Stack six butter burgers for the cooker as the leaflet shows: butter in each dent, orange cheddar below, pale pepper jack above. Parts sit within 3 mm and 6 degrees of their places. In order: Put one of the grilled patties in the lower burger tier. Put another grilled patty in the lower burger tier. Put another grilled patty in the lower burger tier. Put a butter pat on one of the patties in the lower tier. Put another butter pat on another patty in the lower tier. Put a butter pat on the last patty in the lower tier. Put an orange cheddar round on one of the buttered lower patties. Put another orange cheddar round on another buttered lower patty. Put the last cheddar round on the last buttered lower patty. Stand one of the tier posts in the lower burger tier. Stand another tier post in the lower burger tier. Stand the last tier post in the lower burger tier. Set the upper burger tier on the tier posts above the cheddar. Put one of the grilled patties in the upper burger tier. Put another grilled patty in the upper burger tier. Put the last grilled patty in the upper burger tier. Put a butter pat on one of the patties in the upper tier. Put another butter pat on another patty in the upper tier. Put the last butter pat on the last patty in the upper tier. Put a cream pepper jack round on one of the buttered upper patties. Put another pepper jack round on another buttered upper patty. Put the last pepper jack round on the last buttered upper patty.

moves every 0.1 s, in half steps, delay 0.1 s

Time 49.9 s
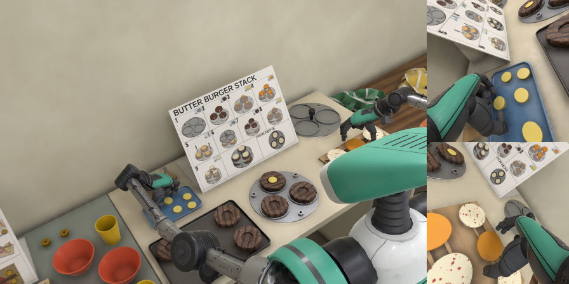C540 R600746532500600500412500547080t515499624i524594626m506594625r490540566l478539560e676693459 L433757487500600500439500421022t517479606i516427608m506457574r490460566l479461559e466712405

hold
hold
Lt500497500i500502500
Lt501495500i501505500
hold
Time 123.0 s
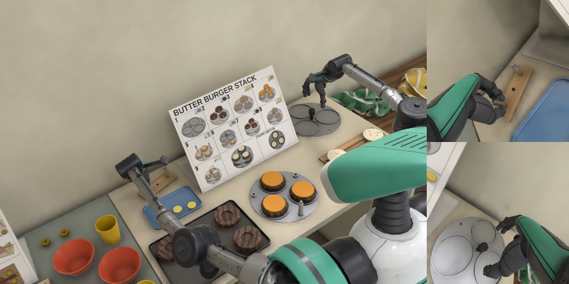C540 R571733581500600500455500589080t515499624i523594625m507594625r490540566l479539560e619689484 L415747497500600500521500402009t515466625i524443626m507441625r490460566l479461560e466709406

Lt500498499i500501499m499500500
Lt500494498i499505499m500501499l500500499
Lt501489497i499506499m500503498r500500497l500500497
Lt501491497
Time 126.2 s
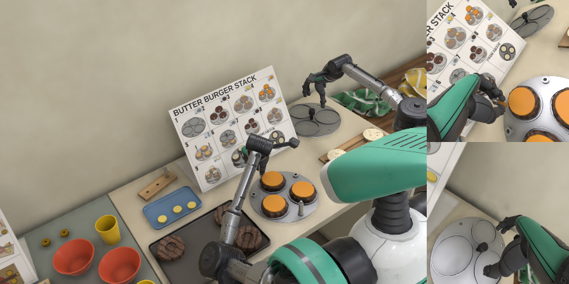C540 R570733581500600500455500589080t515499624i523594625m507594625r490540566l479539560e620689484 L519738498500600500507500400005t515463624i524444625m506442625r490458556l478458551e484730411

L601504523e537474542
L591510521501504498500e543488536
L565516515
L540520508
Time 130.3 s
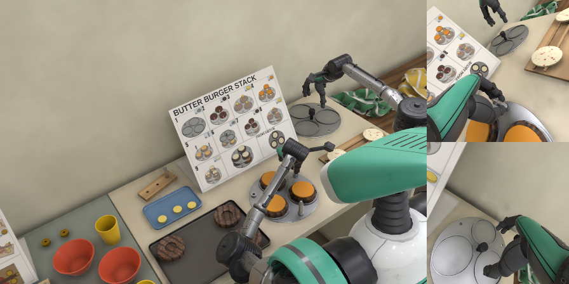C540 R571733581500600500455500589080t515499624i523594625m507594625r490540566l479539560e620689484 L542748504505600506504506400006t515465624i524444626m506443625r490457556l478458551e491733414

L501498498t500501500i500498500m500498500
L501490498t500502500i500498500m500497500
L500476500t500503500i500497500m500497500
L498462499t500508499i500491499m500492500r500502503l500502502
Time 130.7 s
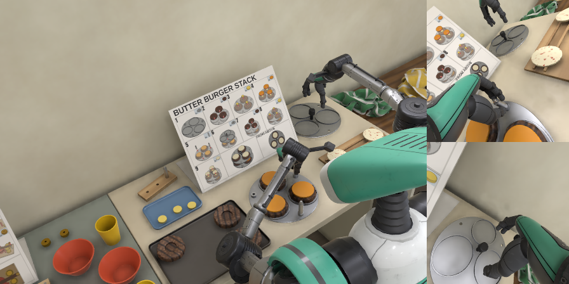C540 R570733581500600500455500589080t515499624i523594625m507594625r490540566l479539560e620689484 L542746504505600506504506400012t514467624i524441626m506440625r490457556l478458551e491732415

L493450497499498502500t500507500i500492500r500503504l501502503
L472438490497494501500i500494500r500502506l501502506
L445436485497492501500e463464500
L420456479497492501500e445472481
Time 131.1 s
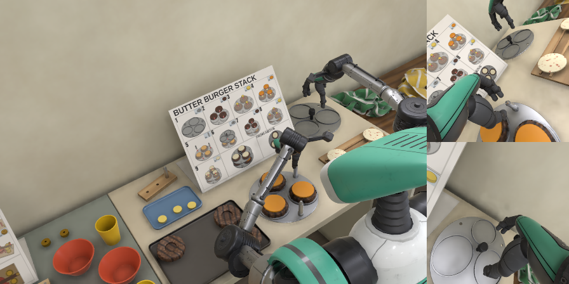C540 R571733581500600500455500589080t515499624i523594625m507594625r490540566l479539560e620689484 L536734502504600506507505400026t514474624i524433625m506433625r490460562l479461557e488727416

L404480474500492500500r500500502l500500502e440490463
L397496471498492499500r500500502l500500502
L395500471497492501500r500500502
L395502471497492501500r500500502l500500501
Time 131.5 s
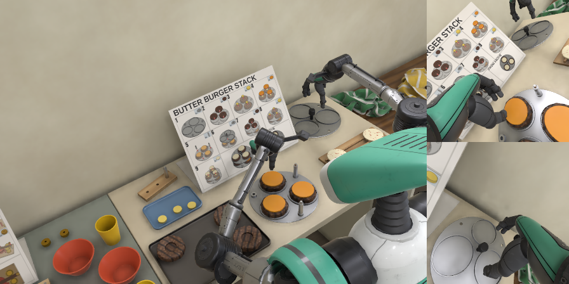C540 R570733581500600500455500589080t515499624i523594625m507594625r490540566l479539560e620689484 L512731495504600505514505401027t514474624i524433625m506433625r490460565l479461559e476726407

L395502471497492501500
L395500471497492501500
L397500471497492501500
L397502471497492501500
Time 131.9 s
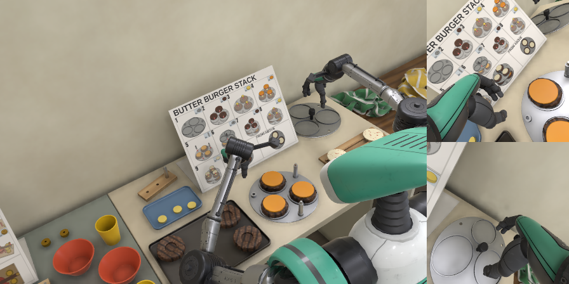C540 R570733581500600500455500589080t515499624i523594625m507594625r490540566l479539560e620689484 L490732489503600504520503402027t514474624i524433625m506433625r490460566l479461559e467726396

L396502473499492502500
L394502479498492504500
L394502489497492501500
L395502507497492501500
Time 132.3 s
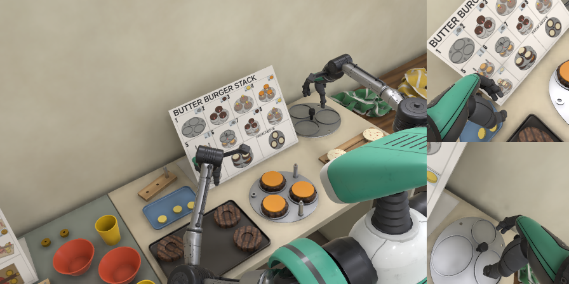C540 R570733581500600500455500589080t515499624i523594625m507594625r490540566l479539560e620689484 L470732485502600503525502403027t514474624i524433625m506433625r490460566l479461559e461725387

L398500524497492501500
L406500542499490502500
L412502558499490502500
L422502571498492504500
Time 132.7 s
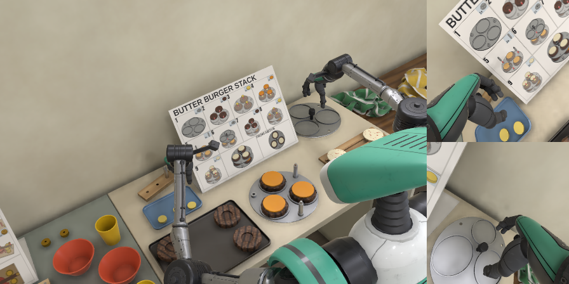C540 R570733581500600500455500589080t515499624i523594625m507594625r490540566l479539560e620689484 L450733494502600501531501405027t514474624i524433625m506433625r490460566l479461559e462720393

L430502577498492504500
L437504575501492503500
L442508569501494503500
L458514552500494504500
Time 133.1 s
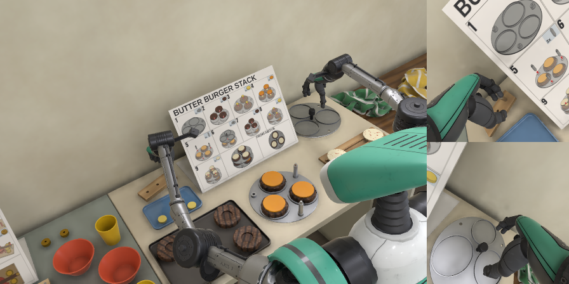C540 R570733581500600500455500589080t515499624i523594625m507594625r490540566l479539560e620689484 L435734509502600500536499407027t514474624i524433625m506432625r490460566l479461559e469708410

L475518533
L488516517
L497506507
hold
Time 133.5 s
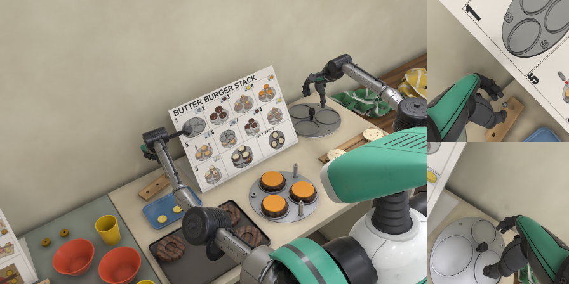C540 R570733581500600500455500589080t515499624i523594625m507594625r490540566l479539560e620689484 L431737513500600500537500407027t514474624i524433625m506432625r490460566l479461559e474703415

hold
R500502500t500502500i500497500m500498500 L501510503
R500506500t500508500i500491500m500493500 L501520503
R500510500t500513500i500487500m500488500 L501532503
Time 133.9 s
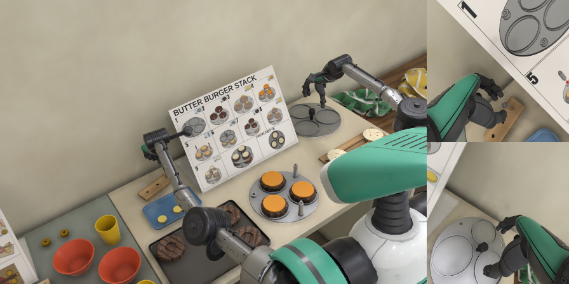C540 R570734581500600500455500589074t515502624i523591625m507592625r490540566l479539560e619689484 L431739514500600500537500407027t514474624i524433625m506432625r490460566l479461559e474704415

R500512500t500512500i500487500m500488500 L500536500
R501514498t500511500i500487500m500488500 L501534498
R501514498t500510500i500495500m500489500 L501526498
R501514498t500503500i500496500m500495500 L500514500
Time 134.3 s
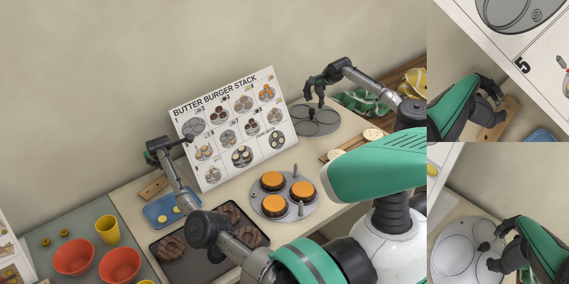C540 R571737581500600500455500589043t515517624i523575625m507576625r490540566l479539560e620691484 L431746514500600500537500407027t514474624i524433625m506432625r490460566l479461559e474707415

R500512500t500502500i500497500m500497500
R500508500t500499500i501500500
R500506500t501504500i500499500m500497500r500500499l500500499
Rt500502500i500499500m500499500r500499500l500500499
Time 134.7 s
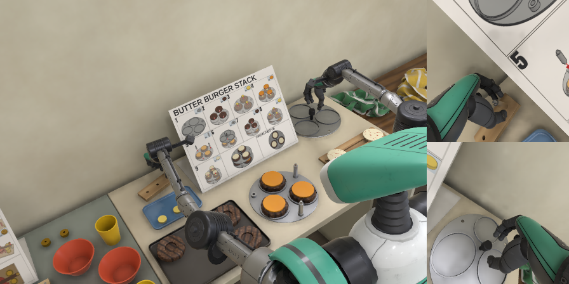C540 R571739581500600500455500589038t515520624i524574625m506572625r490540566l479539559e620692484 L431746514500600500537500407027t514474624i524433625m506432625r490460566l479461559e474707415

Rt500502500m500499500r500499500
Rt500504500i500498500m500498500r500500498l500500499
Rt500501500i500499500m500501500r500501500l500500501
Rm500501500 Lt501497500i500503500m500502501
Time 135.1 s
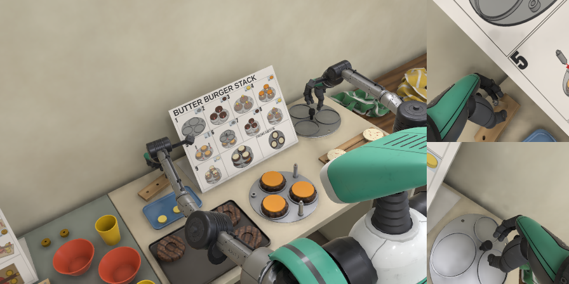C540 R570739581500600500455500589034t515522624i524572625m506571625r490540565l478539559e620692484 L431746514500600500537500407027t514474624i524433625m506432625r490460566l479461559e474707415

Ri500501500 Lt501494500i500505500m500504501
Rr500500501 Li500505500m500505500
Lt500495500i500506500m500506500
Lt500496500i500505500m500506500
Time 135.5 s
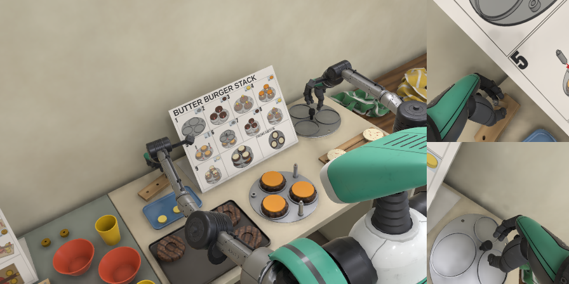C540 R570739581500600500455500589036t515522624i524572625m507572625r490540566l478539560e620692484 L431746514500600500537500407015t515468624i524439626m506438626r490460566l479461559e474707415

Lt500496500i500506500m500505500
Lt500495500i500506500m500506500
Lt499500500i500506500m500506500
Lt500497499i499502499m500502499
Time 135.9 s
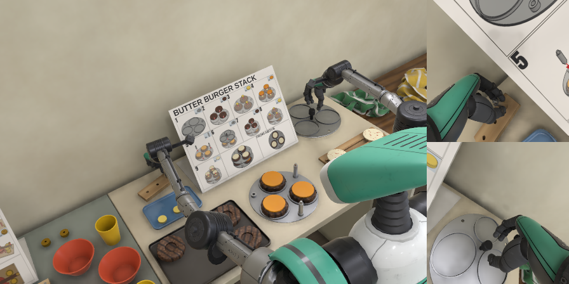C540 R571739581500600500455500589036t515522624i524573625m507572625r490540566l478539560e620692484 L431746514500600500537501407007t515467625i524445626m506444627r490460566l479461559e474707415

Lt501491497i499502498m500502497r500500499l500500499
Lt501486495i499503498m500503497r500500497l501500497
Li499505498m500505497
Lr500500497l501499497
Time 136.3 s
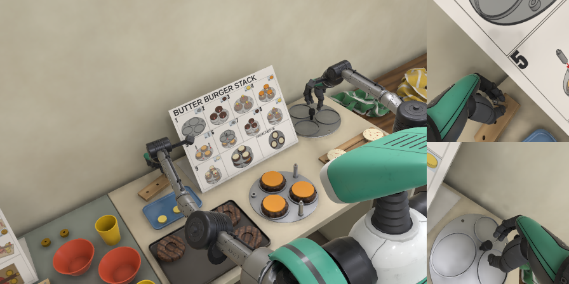C540 R570739581500600500455500589036t515522624i524573625m507572625r490540566l478539560e620692484 L431747514500600500537500407006t516464624i524444625m506442625r490460563l479461557e474707415

Lt501490497r500500497
L501496498m499506497l500500498
L501488498r500500497l500500498
L500480500
